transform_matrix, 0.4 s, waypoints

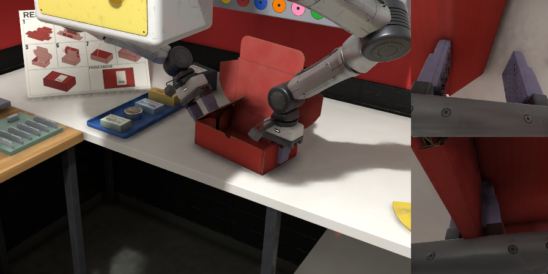R 402 -177 26, 1 1 -100, 17 99 1, 9. L 442 88 70, -11 -67 -74, 12 73 -68, 61. Camera -759 -671 701, 76 48 -45, 54 -84 3
right matrix: -0.986 0.170 0.006 0.402 0.170 0.985 0.011 -0.177 -0.004 0.012 -1.000 0.026; gripper: 0.009
left matrix: -0.986 0.119 -0.113 0.442 0.164 0.726 -0.668 0.088 0.003 -0.678 -0.735 0.070; gripper: 0.061

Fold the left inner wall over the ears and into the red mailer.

right matrix: -0.986 0.166 0.002 0.399 0.166 0.986 0.010 -0.175 0.000 0.010 -1.000 0.014; gripper: 0.000
left matrix: -0.986 0.119 -0.114 0.437 0.164 0.748 -0.643 0.076 0.009 -0.653 -0.757 0.070; gripper: 0.062
